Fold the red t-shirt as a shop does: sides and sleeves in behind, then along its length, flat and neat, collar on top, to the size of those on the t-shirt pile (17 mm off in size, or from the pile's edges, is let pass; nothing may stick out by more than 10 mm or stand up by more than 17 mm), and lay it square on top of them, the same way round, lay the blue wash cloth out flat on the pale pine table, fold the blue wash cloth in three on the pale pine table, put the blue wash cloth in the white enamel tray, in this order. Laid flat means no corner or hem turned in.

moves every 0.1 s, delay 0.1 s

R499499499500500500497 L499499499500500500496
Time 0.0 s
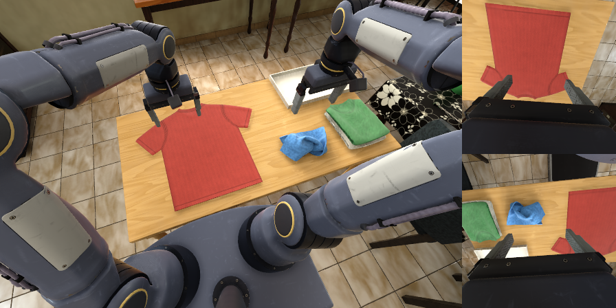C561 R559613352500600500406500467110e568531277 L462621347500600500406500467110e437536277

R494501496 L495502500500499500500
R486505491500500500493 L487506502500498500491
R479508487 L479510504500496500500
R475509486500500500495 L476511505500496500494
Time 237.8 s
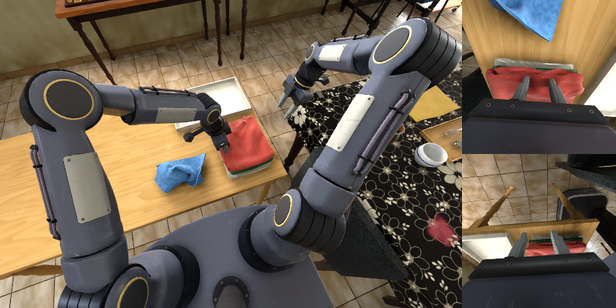C561 R550657383471595489535500406050e574555326 L494667350519598507465500594039e433563307

L498502498
L500502498499500502500
L499503499499500503500
L499503499499500503500
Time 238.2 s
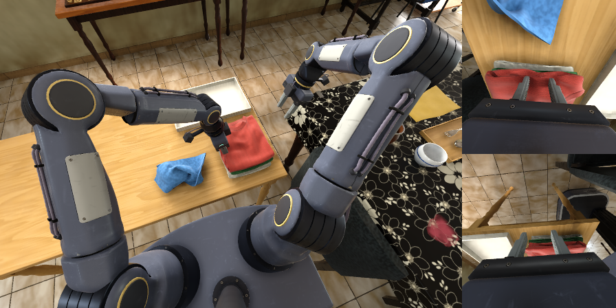C561 R550657383471595489535500406050e574555326 L493668350517598506465500594039e433563307

L499502499499500503500
hold
L500501498499500502500
hold
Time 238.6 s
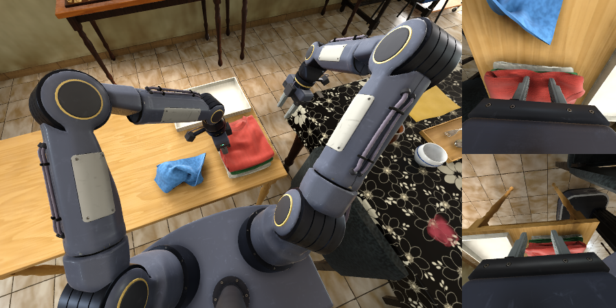C561 R550657383471595489535500406050e574555326 L493669350514599505465500594039e436564308

hold
hold
L499497499
L499493499
L500490499
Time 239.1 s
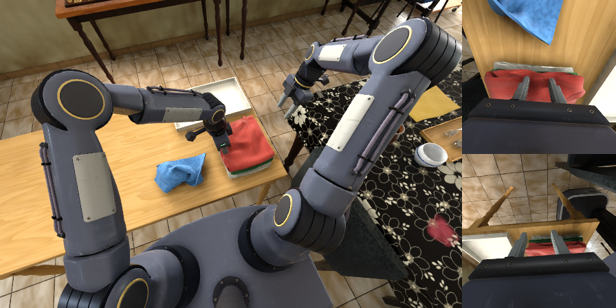C561 R550657383471595489535500406050e574555326 L493668350513599505465500594039e436564308

L500487499500500500503
L500484499
L499483499501500499510
L499482499
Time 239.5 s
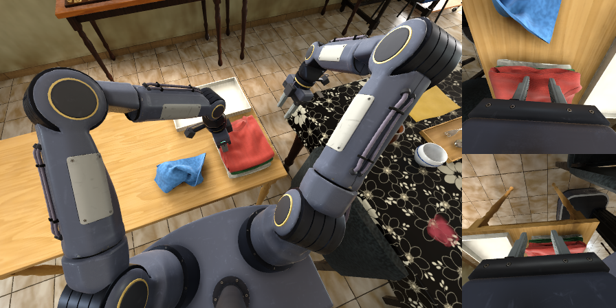C561 R550657383471595489535500406050e574555326 L493664350513599504465500594039e436561306

L498481500501500498506
L498482501
L497483501500500498504
L498484500
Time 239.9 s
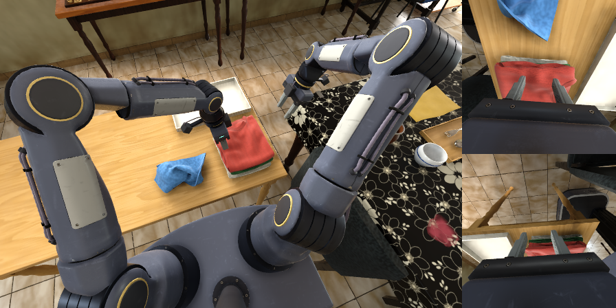C561 R550657383471595489535500406050e574555326 L493656350515599506465500594056e433558303

L498487500501500499500
L499492500
L499497499
hold
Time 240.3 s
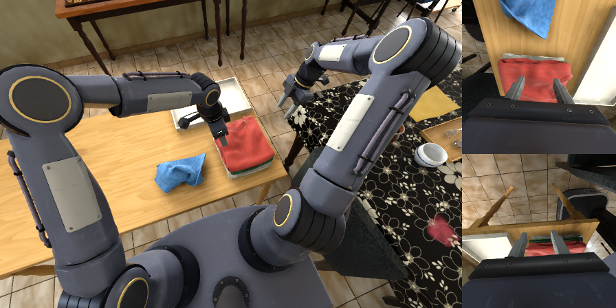C561 R550657383471595489535500406050e574555326 L492651351516598506466500594060e431556301

hold
hold
R496499494500500499503 L497499498
R493498489501500499505 L495498496
R489498484501500498500 L492497495
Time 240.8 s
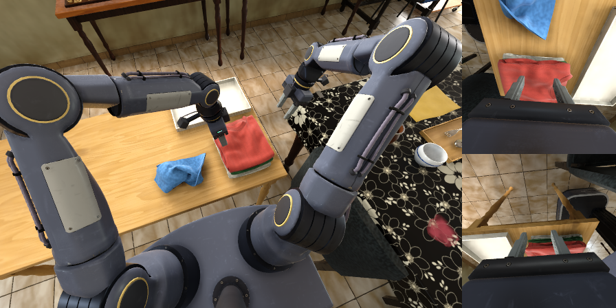C561 R549657382472595489535500406050e574555325 L491651351516599506465500594060e431556301

R488498482501500497509 L491496494
R486498480501500497500 L490497494
R486498478501500497503 L489497494
R486498477501500497500 L489496494
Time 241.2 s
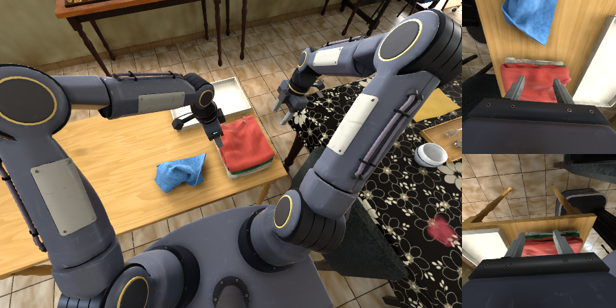C561 R545656375475596491534500406062e572550321 L488650349516598506465500594060e429554299

R485498476501500497504 L489496493
R485497477501500497500 L489496494
R486497478501500497500 L489496494
R487498479501500497500 L490497494
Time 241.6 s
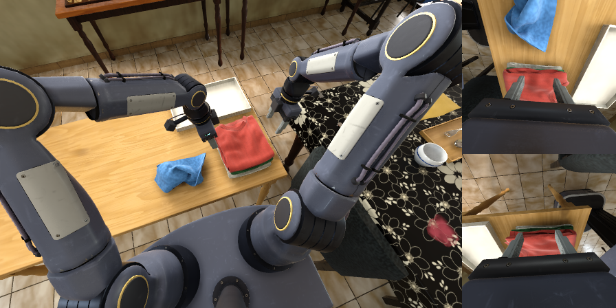C561 R538656365480598493534500406066e569544315 L483649346516598506465500594060e425552295

R487499480501500497505 L491497495
R489499483501500498500 L492497495
R491498486501499498500 L493497496
R495498491 L495498497
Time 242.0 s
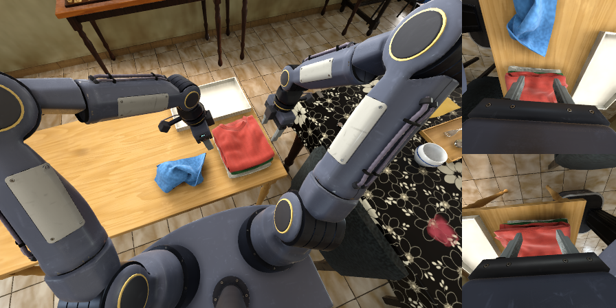C561 R534656359483598494534500406071e567542313 L480648345516598506466500594060e423551293

hold
hold
hold
R497503499500500500497
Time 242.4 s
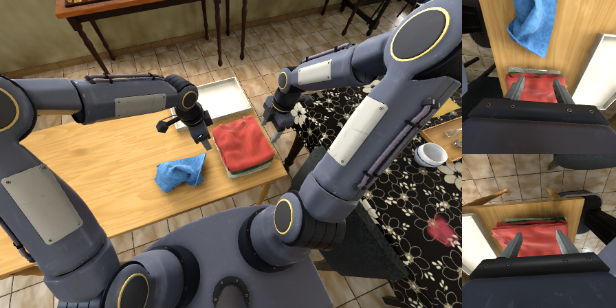C561 R534655357484598494535500406071e567541311 L479648345516598506465500594060e422551293

R494507498500500499495
R493510498499500498500
R493511497
R494511498499500498500
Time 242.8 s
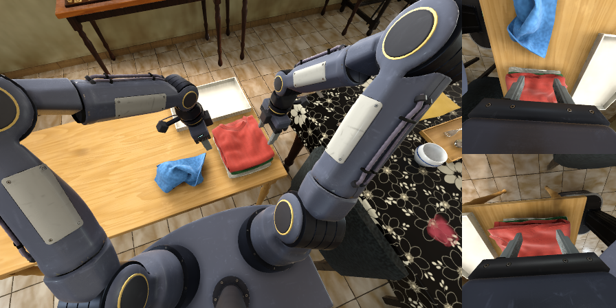C561 R531659357485599493535499406066e565542314 L479648345516598506465500594060e422551293

R496511498499500498497
R497511498499500498500
R499511498
R499510499
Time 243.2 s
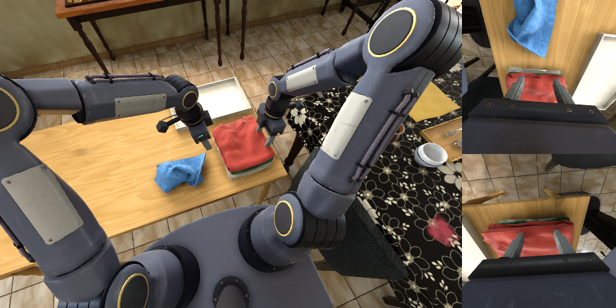C561 R530664357488599491535496406063e563544319 L479648345516598506465500594060e422551293

R500509499
R500508499
R500506499
R500505499
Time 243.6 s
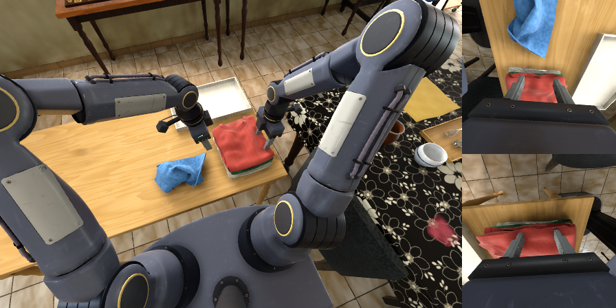C561 R530668357488599492535496406063e563546322 L479648345516598506465500594060e422551293

R500504499
R499503499
hold
hold
